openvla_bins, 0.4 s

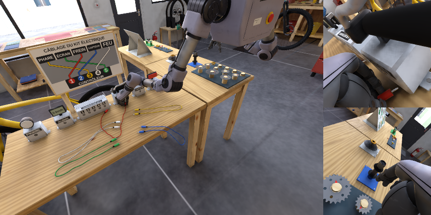R 456 -500 1281, 5 78 62, -54 -50 67, 96, tips 15 -12 123, 26 105 124, 5 106 125, -16 106 122, -40 102 103. L -273 -27 1104, 8 75 65, 97 -22 14, 6, tips 13 -33 125, 21 -55 125, 5 -54 124, -11 -40 62, -27 -37 56. Base. Camera 672, -7 -77 -63

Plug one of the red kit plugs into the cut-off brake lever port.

128 128 128 128 128 128 255 128 128 128 128 128 128 128 128 128 128 128 128 128 128 128 130 117 113 128 124 124 0 128 128 128 128 128 128 128 128 128 128 127 126 128 128 127 128 128 128
